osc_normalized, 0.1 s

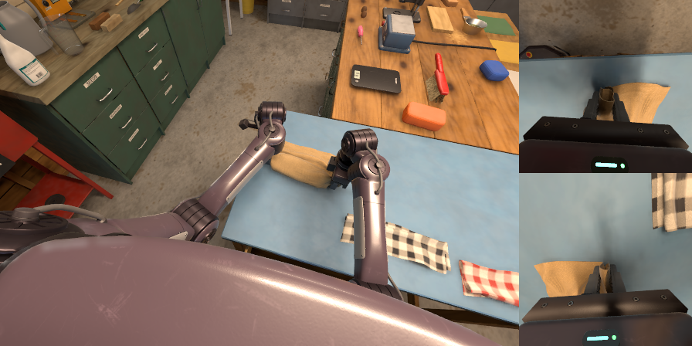R 511 -132 894, 0 0 -100, -99 13 0, 17. L 551 102 895, 0 0 -100, 99 -13 0, 23. Base. Camera 121 18 1517, 50 14 -86, 27 -96 0

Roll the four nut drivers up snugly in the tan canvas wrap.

[0.000, 0.000, 0.000, 0.000, 0.000, 0.000, 0.75, 0.000, 0.000, 0.003, -0.004, -0.002, -0.001, 0.72, 0.000, 0.000, 0.000]
